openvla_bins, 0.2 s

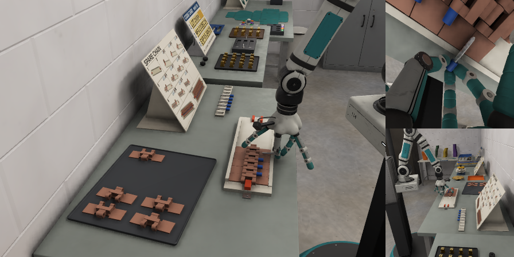R 276 76 1207, -2 86 50, 52 -42 75, 9, tips 0 -13 147, 107 -35 134, 8 11 147, -7 10 147, -107 -35 134. Base. Camera 703, -2 -87 -50

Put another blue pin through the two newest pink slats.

125 128 128 127 131 122 0 128 128 128 128 128 128 128 128 128 128 128 128 128 128 128 128 128 128
